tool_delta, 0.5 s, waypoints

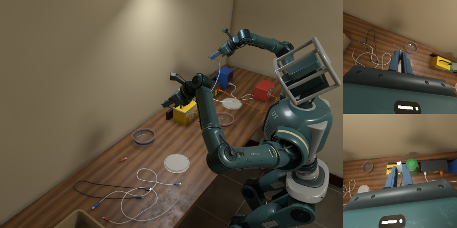R 232 675 1497, -66 67 35, 47 1 88, 15. L -21 678 1027, -65 68 34, 47 -1 88, 9. Base. Camera 1087, 0 58 81, 100 0 0

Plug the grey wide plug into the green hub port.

R500500500500500500485 L500500500500500500491 B507495489
